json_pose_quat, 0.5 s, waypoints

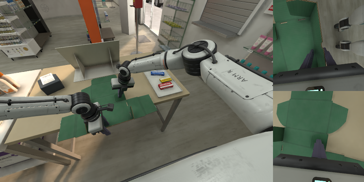R 601 -40 822, 20 21 -96, 6 -98 -21, 0. L 394 68 817, 1 -14 -99, -100 -2 0, 43. Base. Head -17 48. Camera 144 -23 1359, 64 -19 -74, -29 -96 0
{"right": {"position": [0.601, -0.040, 0.822], "rotation": [0.106, -0.989, -0.019, -0.104], "gripper": 0.000}, "left": {"position": [0.394, 0.068, 0.817], "rotation": [0.047, 0.714, -0.697, 0.050], "gripper": 0.043}, "base": [0.000, 0.000, 0.000], "head": [-0.295, 0.838]}

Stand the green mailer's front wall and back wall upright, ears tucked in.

{"right": {"position": [0.600, -0.040, 0.816], "rotation": [0.110, -0.988, -0.023, -0.103]}, "left": {"position": [0.383, 0.013, 0.821], "rotation": [0.092, 0.710, -0.692, 0.096], "gripper": 0.061}, "head": [-0.293, 0.836]}
